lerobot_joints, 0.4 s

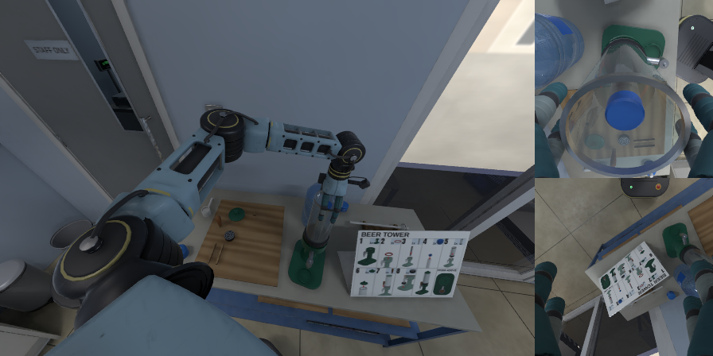R joints -13 147 51 89 -32 108 132, 365 -192 775, 0 0 -100, 0 100 0, 112, tips 19 -66 131, 19 66 131, -19 66 131, -19 -66 131. L joints 96 33 -105 83 -83 80 -105, 536 158 399, -1 0 -100, -89 -45 1, 100, tips 19 59 131, 19 -57 132, -19 -57 131, -19 58 131. Torso joints 942. Base. Head 41 42. Camera 117 55 868, 55 49 -68, 66 -75 0
{"right_j1.pos": -12.5, "right_j2.pos": 146.5, "right_j3.pos": 51.1, "right_j4.pos": 88.6, "right_j5.pos": -32.1, "right_j6.pos": 107.5, "right_j7.pos": 131.8, "right_grip.pos": 100, "right_thumb_x.pos": 18.6, "right_thumb_y.pos": -65.8, "right_thumb_z.pos": 131.2, "right_index_x.pos": 18.6, "right_index_y.pos": 65.7, "right_index_z.pos": 131.2, "right_middle_x.pos": -18.6, "right_middle_y.pos": 65.7, "right_middle_z.pos": 131.2, "right_ring_x.pos": -18.6, "right_ring_y.pos": -65.7, "right_ring_z.pos": 131.2, "left_j1.pos": 96.5, "left_j2.pos": 33.1, "left_j3.pos": -104.6, "left_j4.pos": 82.8, "left_j5.pos": -83.0, "left_j6.pos": 80.1, "left_j7.pos": -104.7, "left_grip.pos": 89, "left_thumb_x.pos": 18.7, "left_thumb_y.pos": 58.9, "left_thumb_z.pos": 131.0, "left_index_x.pos": 18.6, "left_index_y.pos": -57.0, "left_index_z.pos": 131.7, "left_middle_x.pos": -18.6, "left_middle_y.pos": -56.6, "left_middle_z.pos": 131.5, "left_ring_x.pos": -18.6, "left_ring_y.pos": 58.3, "left_ring_z.pos": 131.4, "t1.pos": 942.2, "forward.pos": 0.0, "left.pos": 0.0, "turn_left.pos": 0.0, "pan.pos": 41.4, "tilt.pos": 42.4}

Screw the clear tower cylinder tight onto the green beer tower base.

{"right_j1.pos": -12.6, "right_j2.pos": 146.6, "right_j3.pos": 51.0, "right_j4.pos": 88.5, "right_j5.pos": -32.1, "right_j6.pos": 107.5, "right_j7.pos": 131.7, "right_grip.pos": 100, "right_thumb_x.pos": 18.6, "right_thumb_y.pos": -65.8, "right_thumb_z.pos": 131.2, "right_index_x.pos": 18.6, "right_index_y.pos": 65.7, "right_index_z.pos": 131.2, "right_middle_x.pos": -18.6, "right_middle_y.pos": 65.7, "right_middle_z.pos": 131.2, "right_ring_x.pos": -18.6, "right_ring_y.pos": -65.7, "right_ring_z.pos": 131.2, "left_j1.pos": 97.1, "left_j2.pos": 33.1, "left_j3.pos": -105.5, "left_j4.pos": 82.9, "left_j5.pos": -82.5, "left_j6.pos": 79.4, "left_j7.pos": -42.4, "left_grip.pos": 88, "left_thumb_x.pos": 18.7, "left_thumb_y.pos": 57.6, "left_thumb_z.pos": 131.2, "left_index_x.pos": 18.6, "left_index_y.pos": -57.0, "left_index_z.pos": 131.7, "left_middle_x.pos": -18.6, "left_middle_y.pos": -57.4, "left_middle_z.pos": 131.3, "left_ring_x.pos": -18.6, "left_ring_y.pos": 57.6, "left_ring_z.pos": 131.4, "t1.pos": 942.2, "forward.pos": -0.2, "left.pos": 0.1, "turn_left.pos": 0.0, "pan.pos": 41.3, "tilt.pos": 42.4}
